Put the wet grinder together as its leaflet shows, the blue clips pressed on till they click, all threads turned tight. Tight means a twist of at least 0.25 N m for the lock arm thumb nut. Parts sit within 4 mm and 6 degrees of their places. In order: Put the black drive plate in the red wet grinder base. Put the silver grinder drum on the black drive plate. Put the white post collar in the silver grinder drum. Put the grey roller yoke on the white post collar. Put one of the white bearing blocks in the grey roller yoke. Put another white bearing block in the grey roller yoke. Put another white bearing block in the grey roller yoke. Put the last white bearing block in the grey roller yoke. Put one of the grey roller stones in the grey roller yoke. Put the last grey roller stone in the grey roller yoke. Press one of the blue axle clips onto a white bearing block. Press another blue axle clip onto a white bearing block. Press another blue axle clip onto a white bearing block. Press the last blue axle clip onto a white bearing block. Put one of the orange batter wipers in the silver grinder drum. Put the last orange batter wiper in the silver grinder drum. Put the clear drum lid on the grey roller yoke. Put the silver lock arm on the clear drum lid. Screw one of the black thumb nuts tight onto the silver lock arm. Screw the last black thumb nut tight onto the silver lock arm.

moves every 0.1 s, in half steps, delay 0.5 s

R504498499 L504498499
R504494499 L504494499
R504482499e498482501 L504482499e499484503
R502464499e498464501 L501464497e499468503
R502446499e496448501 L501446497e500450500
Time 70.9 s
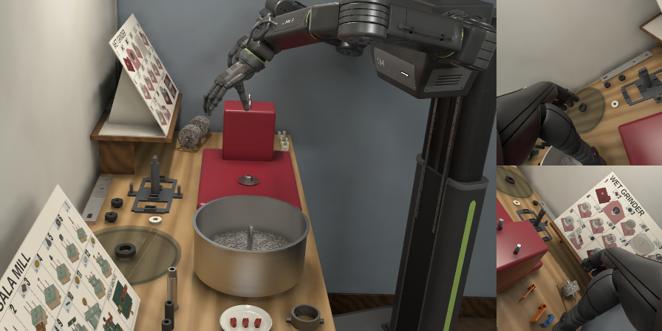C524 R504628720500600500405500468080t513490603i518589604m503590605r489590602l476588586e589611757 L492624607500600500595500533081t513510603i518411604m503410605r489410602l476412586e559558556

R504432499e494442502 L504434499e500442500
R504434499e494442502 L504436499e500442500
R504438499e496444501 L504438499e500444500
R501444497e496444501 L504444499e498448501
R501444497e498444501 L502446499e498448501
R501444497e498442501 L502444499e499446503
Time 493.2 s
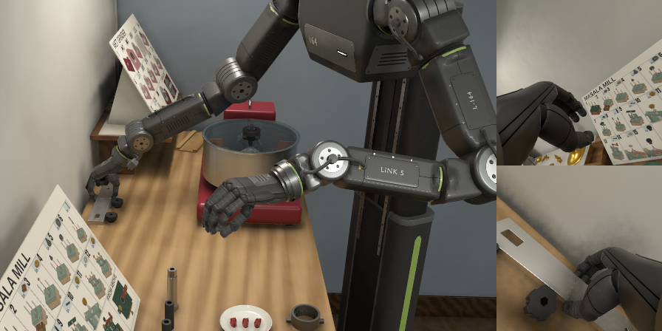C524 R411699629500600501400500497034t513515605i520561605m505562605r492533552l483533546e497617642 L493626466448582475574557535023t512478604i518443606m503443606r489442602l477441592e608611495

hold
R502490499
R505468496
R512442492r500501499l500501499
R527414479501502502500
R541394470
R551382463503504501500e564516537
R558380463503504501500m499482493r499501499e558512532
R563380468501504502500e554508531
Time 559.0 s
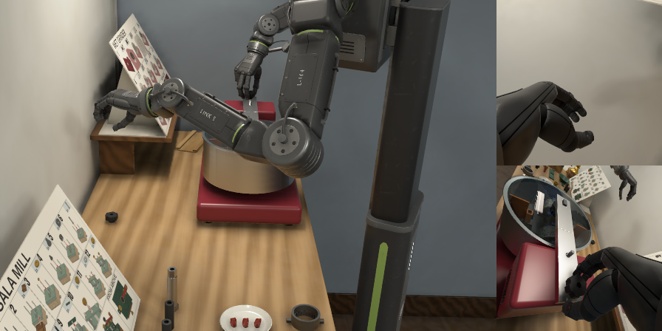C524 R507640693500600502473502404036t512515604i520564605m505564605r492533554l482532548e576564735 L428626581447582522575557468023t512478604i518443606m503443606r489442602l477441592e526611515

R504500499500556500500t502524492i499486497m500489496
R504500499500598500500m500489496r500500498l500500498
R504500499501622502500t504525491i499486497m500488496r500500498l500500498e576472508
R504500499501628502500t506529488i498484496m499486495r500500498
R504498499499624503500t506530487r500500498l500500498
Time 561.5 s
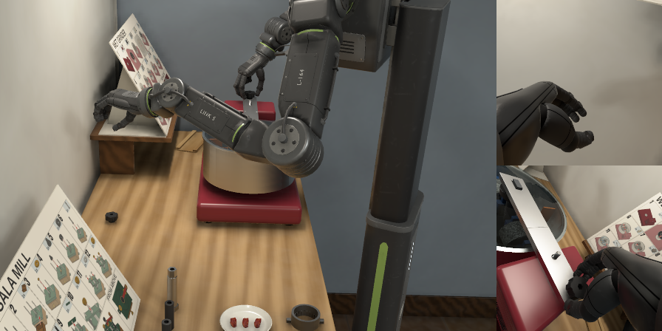C524 R507641692502600502420503441032t512518603i519563605m504563604r492533549l482534544e584563735 L428626581447582522575557468023t512478604i518443606m503443606r489442602l477441592e526611515

Rt501502500i501500500m501499500
R503496497500482500500t501509498i500494499m500497499r500501500l500501500
R504498499500506500500t502519493i499488497m500492496r500500498l500500498
R504498499502544499500t502518494i499490498m500493497l501500498
R502500499500582500500t502513496i499494499m500494498r500500497l501500498
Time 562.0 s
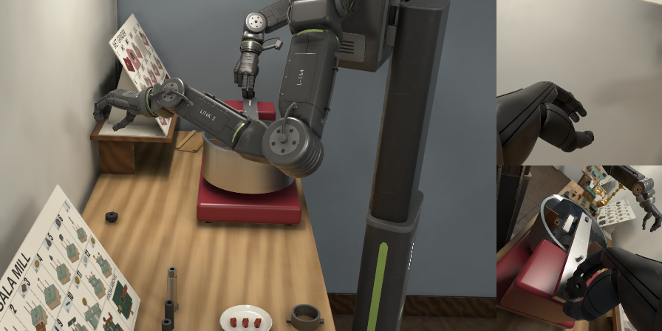C524 R506640692500600500494500400032t512518605i519564606m505561605r492533555l482533549e570566734 L428626581447582522575557468023t512478604i518443606m503443606r489442602l477441592e526611515

R503498497503608501500t503516496i499492499m500493498l501500498
R503498497501610502500t502513497i499494499m500494499
R501498497499578503500t501504499i500498499m500498499r500500501l500500501
R501498497497532503500t501500500i500501500m500501500
R499498498498472501500t502499500i500502500m500501500
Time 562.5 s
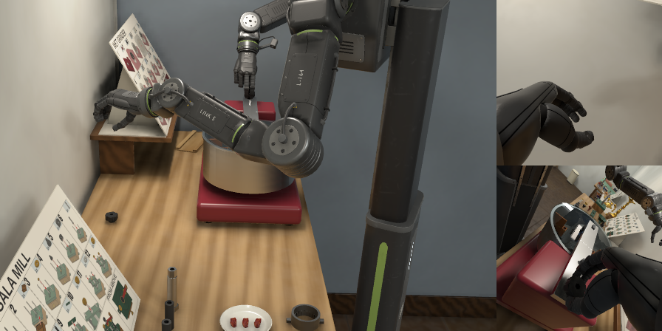C524 R506640692501600501482501402025t512522603i520560605m505559604r492533553l483533548e572566734 L428626581447582522575557468023t512478604i518443606m503443606r489442602l477441592e526611514

R500498500500424500500t502499500i500503500m500502500r500500501
R499498498500392500500t501499500e427514496
R501496497498388501500
R501496497498418501500t500499500
Rt501498500
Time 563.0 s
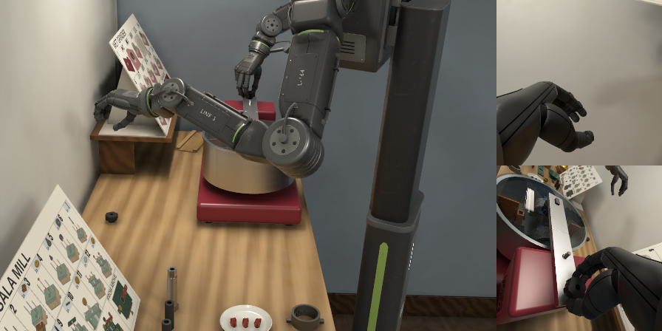C524 R507640692501600501442501418028t510520604i520561605m506561605r492533553l482533548e580564735 L428626581447582522575558468023t512478604i518443606m503443606r489442602l477441592e525611515

Rt501498500l500500501
Rt501497500m500501500r500500501
Ri500500501m500501501l500500501
Rt501499501i500501501r500500501l500500501
R501500497500504500500t500506501i500495501m500495501l500500501
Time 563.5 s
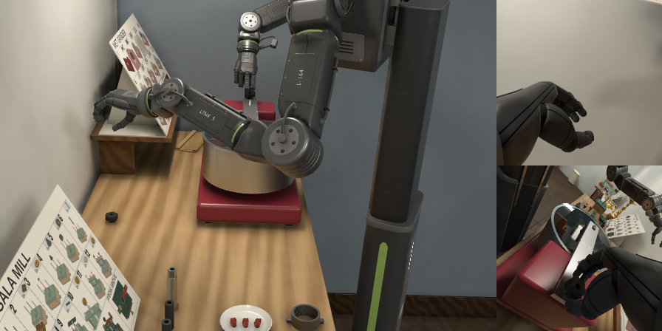C524 R506640692500600500501500400031t511519604i520563605m506562604r492533554l482533548e568567734 L428626580447582522575557468023t512478604i518443606m503443606r489442602l477441592e526611515

R501500497500508500500t500510500i500489500m500489500
R502500499500512500500t500506499i499496499m499496499
R502498499500510500500t502517495i499491498m499492497r500501498l500500499
R503498501500516500500t504530488i498486495m499487494r500500497l500500498
R502498499500528500500t505534485i498483494m499484493l501500498
R502498499500538500500t506533485i497481494m499482492r500500498l501500498
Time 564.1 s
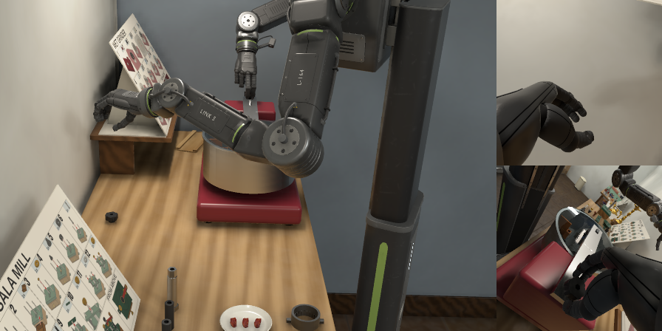C524 R506640692500600500501500400027t512520605i520560606m506559606r492533555l482533550e568567734 L428626580447582522575557468023t512478604i518443606m503443606r489442602l477441592e526611515

R501498497500544500500r500500498l501501498
R501498497500544500500m500483493r500500498l500500498
R501498497500540500500t509532485r500500498l500500498
R501498497501538502500
R499498498501536502500t510533485r500500498l500500498
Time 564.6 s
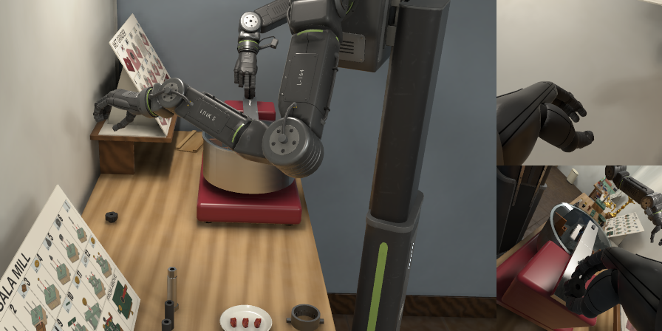C524 R506640692501600500489500401023t510523604i521558605m505559605r492534552l482533548e571566734 L428626581447582522575557468023t512478604i518443606m503443606r489442602l477441592e526611515

R502498499501532502500
R499498498500524500500
R500498500500518500500t511532486m500484494r500501499l500501499
R499498498500514500500
R499498498500512500500
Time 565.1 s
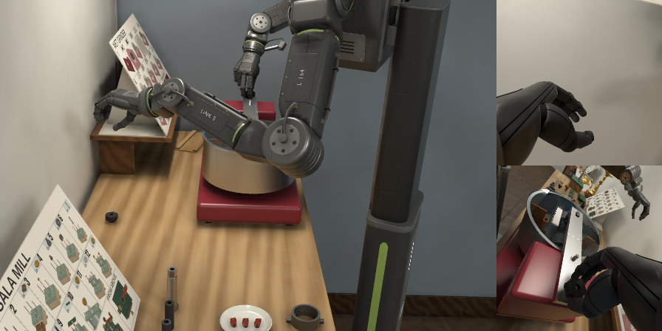C524 R507640692501600500461501408023t508522604i521558605m505558605r492534550l482533545e577565735 L428626581447582522575557468023t512478604i518443606m503443606r489442602l477441592e526611515

R499498498500512500500t513531487i497483495r499501499l500501499
R502498499500512500500t513530487i497484495m498485494
R501498497500514500500
R501498497501514502500t513529488r500501499
R499498498501514502500
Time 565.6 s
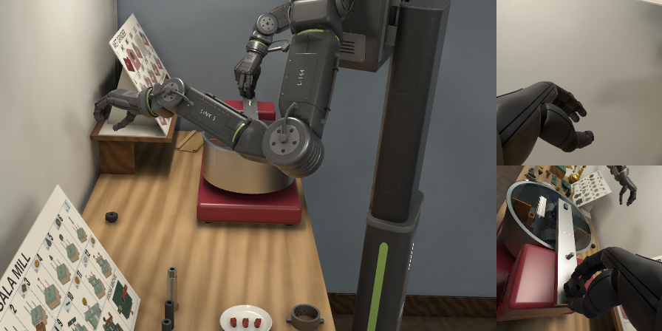C524 R506640692501600500447500415023t508522604i521557605m506558605r492534548l482534543e579564735 L428626581447582522575557468023t512478604i518443606m503443606r489442602l477441592e525611515

R499498498500512500500
R499498498500512500500e501490502
R499498498500518500500m500487495
R499498498500524500500t512528489
R499498498500526500500
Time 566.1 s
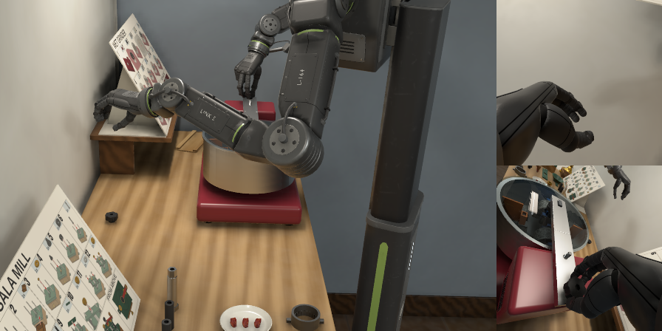C524 R507640692500600500440500420023t510522604i522557605m505558605r492536547l482535543e581564735 L428626581447582522575558468023t512478604i518443606m503443606r489442602l477441592e526611515

R499498498500524500500
R499498498500518500500
R499498498501516502500
R501500497500496500500
Rt514528489i495486495
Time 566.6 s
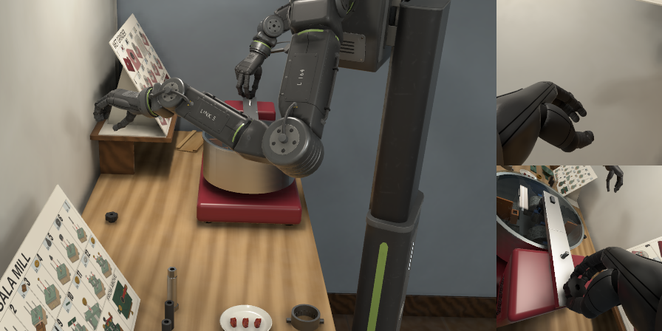C524 R507640692500600500432500427023t510522604i522557605m505558605r492536547l482535543e582563735 L428626581447582522575558468023t512478604i518443606m503443606r489442602l477441592e525611515

hold
R500498500
R500498500
Rt508518495i498491498m500492498
Rt501503500i500498500m500499500
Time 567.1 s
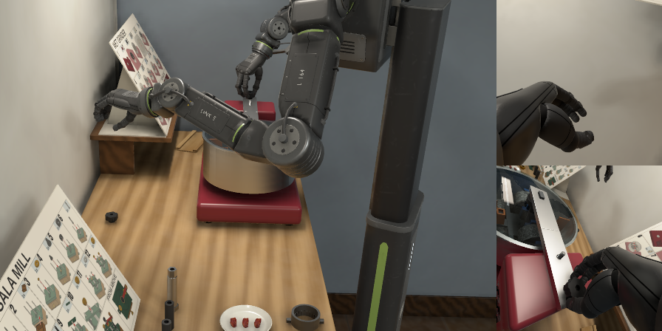C524 R507640692500600500427500432023t510521604i522556605m505558605r492536547l482535543e582563735 L428626581447582522575558468023t512478604i518443606m503443606r489442602l477441592e525611515

Rt499499500i500501500m500501500
Rt500499500i500501500m500501500
Rt501499500i500502500m500502500
Rt501498500i500502500m500503500
Rt501493499i499507499m500507499r500500501l500499502
Rt501494499m500505499r500499503
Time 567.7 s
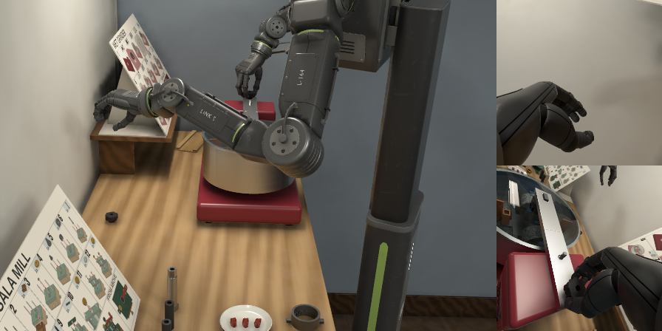C524 R507640692501600500429500430025t512520605i521558606m505558606r492536547l482535543e582563735 L428626580447582522575558468023t512478604i518443606m503443606r489442602l477441592e526611515

Rt501497500i500504500m500503500r500498506l501498505
Ri500500501r500499504l500500503
Ri500499500l500500502
Rt500501500i500499500r500500502l500500501
Rl500500501
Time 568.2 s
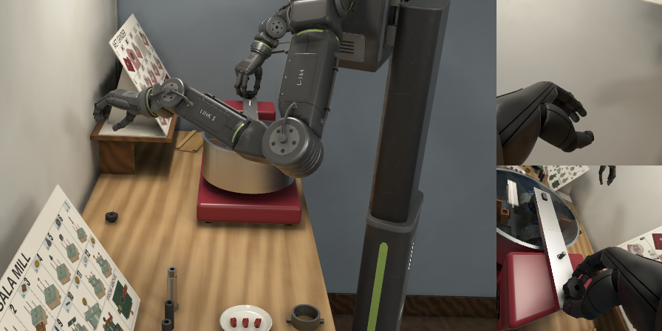C524 R506640692501600500428500431038t512514604i520564605m505564605r492535548l481534544e582563735 L428626580447582522575557468023t512478604i518443606m503443606r489442602l477441592e526611515

Rl500500501
Rr500500502l500500501
Rl500500501
Rr500500502
Rl501500501e506510498
Rl501499501e513522496
Rl501500501e518534492
Rl500500501e520538490
Re522540489
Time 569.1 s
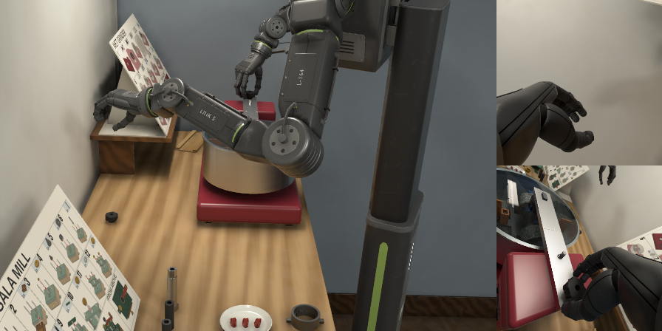C524 R506640692501600500428500431038t513514604i520565605m505565605r492534555l481533549e582563735 L428626580447582522575557468023t512478604i518443606m503443606r489442602l477441592e526611515

Re521542487
Re522546485
Re521550481
Re522556476
Re523562472
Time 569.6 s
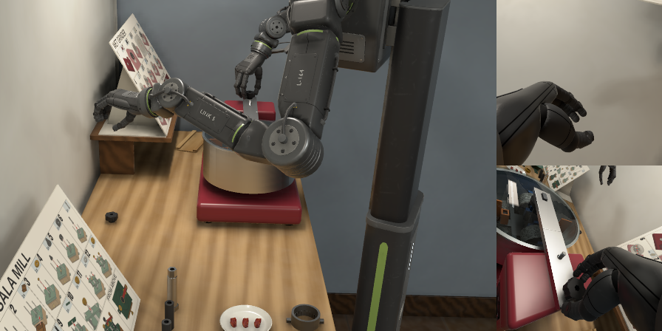C524 R506640692501600500428500430038t513514604i520565605m505565605r492534556l482533550e586568733 L428626580447582522575558468023t512478604i518443606m503443606r489442602l477441592e526610515

Re523570466
R501498497e522580457
Re521590445
Re516600432
Re510608417
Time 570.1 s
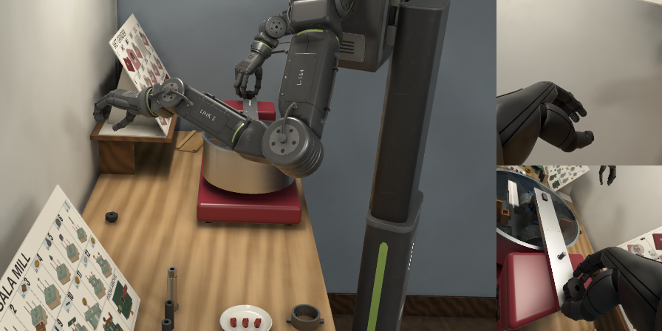C524 R506640692501600499428500430038t513514604i520565605m505565605r492534556l482533550e590579729 L428626580447582522575557468023t512478604i518443606m503443606r489442602l477441592e526611515

R503500501e503592424
Re498560448
hold
hold
hold
